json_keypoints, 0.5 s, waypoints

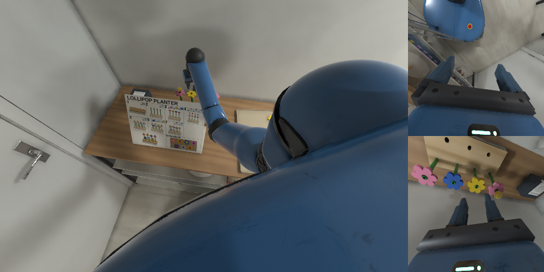R 672 -375 249, 34 -9 -94, 30 95 1, 40. L 138 215 113, 0 0 -100, 0 100 0, 94. Base. Camera 85 -38 864, 41 -29 -87, -58 -82 0
{"right": {"points": [630.7, -364.0, 361.0, 662.8, -403.7, 248.3, 680.6, -346.7, 249.1]}, "left": {"points": [137.8, 215.1, 233.1, 137.6, 271.9, 113.1, 137.5, 157.9, 113.2]}, "base": [0.0, 0.0, 0.000]}

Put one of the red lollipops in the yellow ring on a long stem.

{"right": {"points": [473.7, -448.7, 338.4, 492.4, -499.0, 227.0, 527.8, -450.9, 227.2]}, "left": {"points": [137.6, 214.9, 233.2, 137.5, 271.8, 113.1, 137.4, 157.8, 113.3]}, "base": [-0.1, -0.1, 0.001]}
